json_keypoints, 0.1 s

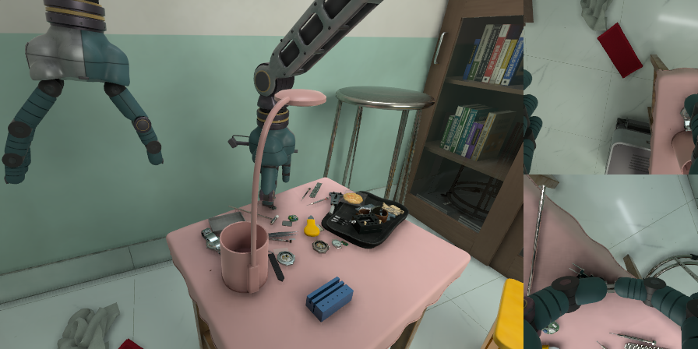R 860 -128 3, 4 -2 -100, 86 -51 5, 8, tips 0 -20 207, 37 130 229, 0 17 211, -37 130 229. L 813 289 220, -2 14 -99, 15 -98 -14, 202, tips 0 119 232, 37 -117 235, 0 -117 234, -37 -117 235. Camera 225 159 444, 82 -33 -46, -37 -93 1
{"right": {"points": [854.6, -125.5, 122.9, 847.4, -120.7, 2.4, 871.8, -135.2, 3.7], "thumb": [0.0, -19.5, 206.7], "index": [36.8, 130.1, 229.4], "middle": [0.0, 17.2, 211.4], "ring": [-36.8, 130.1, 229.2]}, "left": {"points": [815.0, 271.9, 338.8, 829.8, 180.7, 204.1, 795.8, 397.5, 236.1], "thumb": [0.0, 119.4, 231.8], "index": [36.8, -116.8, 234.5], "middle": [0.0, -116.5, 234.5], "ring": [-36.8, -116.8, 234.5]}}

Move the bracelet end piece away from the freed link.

{"right": {"points": [854.0, -125.0, 120.4, 848.2, -121.0, -0.1, 870.6, -134.4, 1.2], "thumb": [0.0, -20.5, 206.7], "index": [36.9, 135.1, 226.4], "middle": [0.0, 16.2, 211.4], "ring": [-36.9, 135.1, 227.2]}, "left": {"points": [815.1, 271.6, 338.8, 830.0, 180.6, 204.0, 796.1, 397.3, 236.3], "thumb": [0.0, 119.5, 231.7], "index": [36.8, -116.9, 234.5], "ring": [-36.9, -116.2, 234.1]}}
